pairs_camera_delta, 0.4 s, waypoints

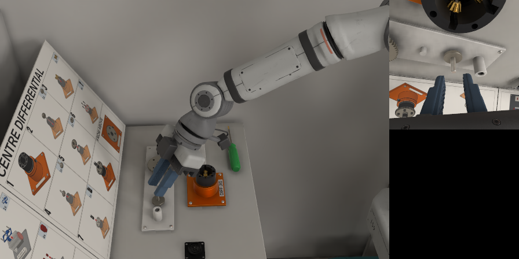R -78 118 992, -50 79 35, 44 58 -68, 24. Base. Camera 794, -2 -76 -65

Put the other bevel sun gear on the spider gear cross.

position x=+0 y=+20 z=+15 rotation rx=-0.5 ry=-0.1 rz=+0.1 | base forward=+0 left=+0 turn_left=+0.0
